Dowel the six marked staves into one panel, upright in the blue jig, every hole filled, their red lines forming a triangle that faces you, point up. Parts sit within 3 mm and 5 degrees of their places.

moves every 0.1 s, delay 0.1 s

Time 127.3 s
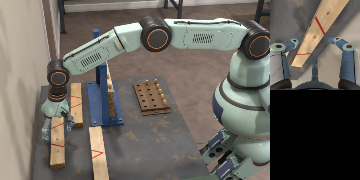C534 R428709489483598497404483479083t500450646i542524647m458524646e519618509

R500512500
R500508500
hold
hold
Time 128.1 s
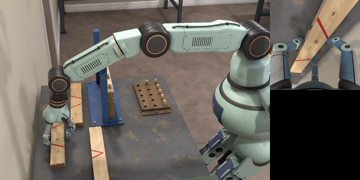C534 R428714489483598496404483479069t500458647i536521647m464521646e518622509

Rt500502499i497498499m502499499
Rt500506498i493495497m506496498
Rt500510497i489492496m510493496
hold
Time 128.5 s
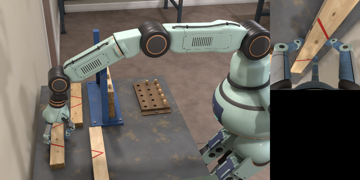C534 R428715489483598497404483479061t500459646i531520646m469520646e518622509

R500498500t500514497i489491497m511492497
R501491500i492492497m508492498
R504483497500501500500
R513478490501505500500
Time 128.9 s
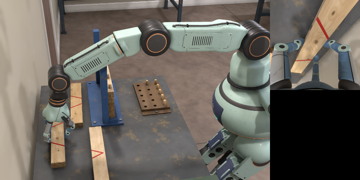C534 R428712488483598497404482480054t500459646i525518645m475519645e519621509

R524479483502509499500
R534484476501512499500
R541490472500515500500
R545494470500517500500
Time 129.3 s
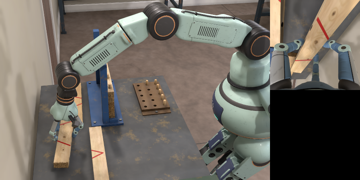C534 R440705480483598500402483494053t500459646i525519645m475519645e523604505

R547496471500518500500
R549498478499518500500
R552499486499518500500
R554499498499518499500
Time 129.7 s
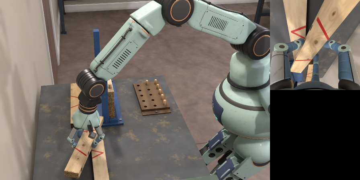C534 R463704469482598505405481523053t500459646i525519645m475519645e534585497

R555499506499518499500
R555499512499517499500
R554499516500516499500
R554500517500516499500
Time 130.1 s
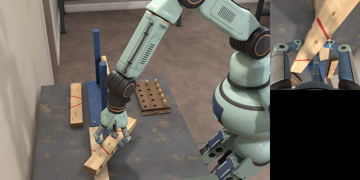C534 R487703474483598508414482547053t500459646i525519645m475519645e543573498

R552501516499516499500
R546506515500517499500
R535512512501517498500
R522518508501514498500
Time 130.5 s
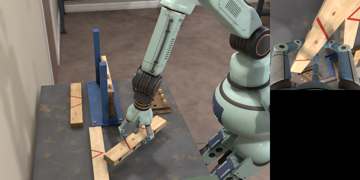C534 R506705480486598510426482565053t500459646i525519645m475519645e548567499

R513521505501510499500
R505518502
R502513501500502499500
R500506500
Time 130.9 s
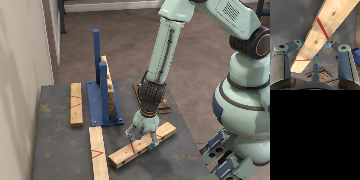C534 R511713482488598513434483573053t500459646i525519645m475519645e546571496

R500501500
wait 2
R500500500i495493498m505493498
Rt500509499i500496500m500496500
Rt500499500i510502502m490502502
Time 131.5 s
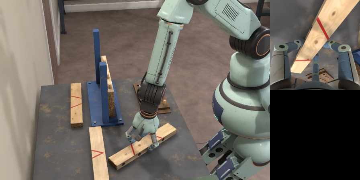C534 R511714482489599513434483573053t500459646i525519645m475519645e545572495

Rt500492500i517506502m483506502
Rt500491500i517506501m483506501
Ri513504500m487505500
Ri505502500m495502500
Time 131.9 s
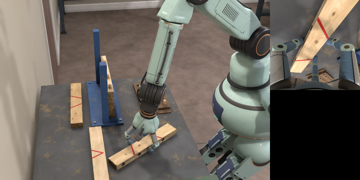C534 R511714482489599513434483573080t500451647i540524647m459524647e545572495

Rt500499500i501500500m499500500
Rt500501500
hold
R499499500
R499498500
R500496500
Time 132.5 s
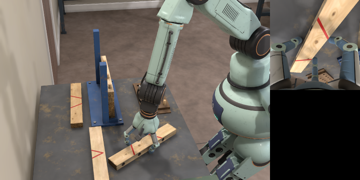C534 R511714482489599513434483573084t500451647i543525647m457525647e545572496

R501489500
R500482500
R500481501497500497500
R499483502493500493500
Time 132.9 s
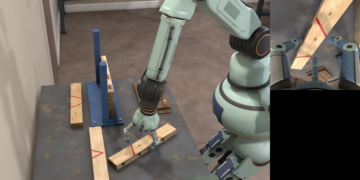C534 R510710482489599513434483573084t500451647i543525647m457525647e547569497

R498483502489500489500
R498483502486500487500
R499488501487500489500
R499496501490500493500
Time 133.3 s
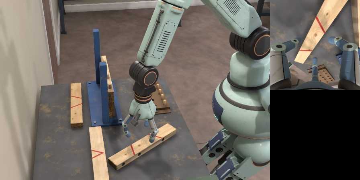C534 R510702482503600498433503574084t500451647i543525647m457525647e548564505

R499506500495500496500
R500512500
R500510500
hold
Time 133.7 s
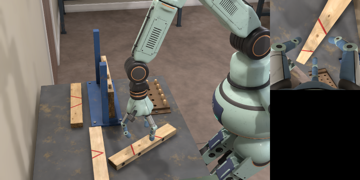C534 R510703482510599489434515574084t500451647i543525647m457525647e545566508

hold
hold
R500507500
R500514500
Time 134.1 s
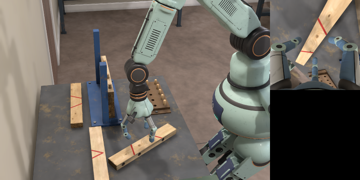C534 R510705482510599489434515574084t500451647i543525647m457525647e545567508

R500518500
R500518500
R500516500
R501512500
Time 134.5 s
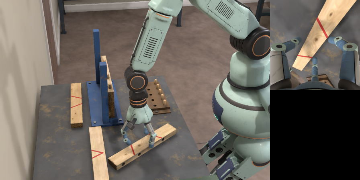C534 R510712482510599489434515574084t500451647i543525647m457525647e541572506

R500506500
R500502500
hold
hold
Rt500512500i490494500m510494500
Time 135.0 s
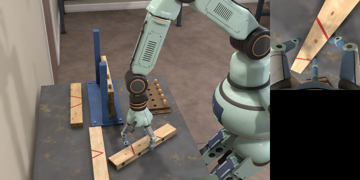C534 R510715482510599489434515574084t500451647i543525647m457525647e539574505

hold
Rt500512500i489494500m510494500
Rt500501499i498499499m502499499
Rt500505498i495496498m505496498
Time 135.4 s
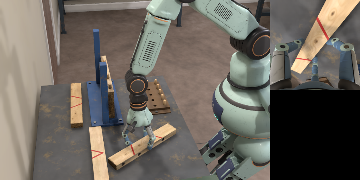C534 R510715482510599489434515574065t500460647i534521647m465521647e539574505

Rt500510497i490493497m510493497
Rt500512498i489492497m512492497
R500500500t500514497i488491497m512492497
R500496500t500514497m510492497
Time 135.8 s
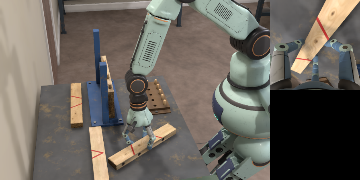C534 R510715482510599489434515574057t500460647i529520645m472520645e539574505

R501489500
R502485498503498502500
R504486496507496506500
R504488493512495509500
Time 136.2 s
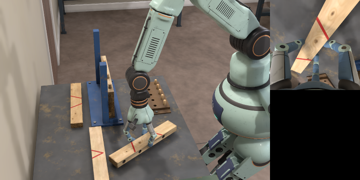C534 R511710482506600495431508572054t500460647i526519645m475520645e543570504

R500490489515496511500
R498493487517496514500
R498495487518495516500
R500496488517495517500
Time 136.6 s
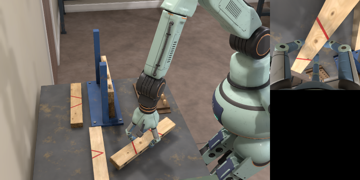C534 R511707478489598515428482567053t500460647i525519645m475519645e548568497

R501497490516496519500
R502499493515496520500
R502501495514495519500
R502503496512496517500
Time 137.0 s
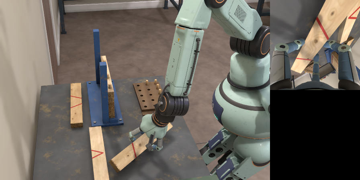C534 R511706475462586535434449554053t500460647i525519645m476519645e554571484

R502506497509497514500
R502509498505498509500
R501511500
R501509501501500501500
